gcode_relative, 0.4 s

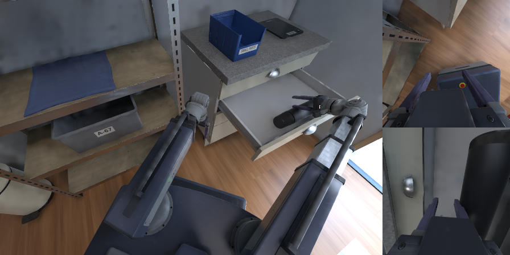R 734 -330 640, 58 57 -58, -41 -41 -81, 40. L 455 120 540, -1 0 -100, -12 -99 0, 80. Camera 28 21 1228, 54 17 -83, 30 -95 0

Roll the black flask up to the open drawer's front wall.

T1 G91 G1 X-22.7 Y-22.4 Z8.8 A2.1 B-1.7 C0.0 S40.0
T2 G91 G1 X0.0 Y0.1 Z0.0
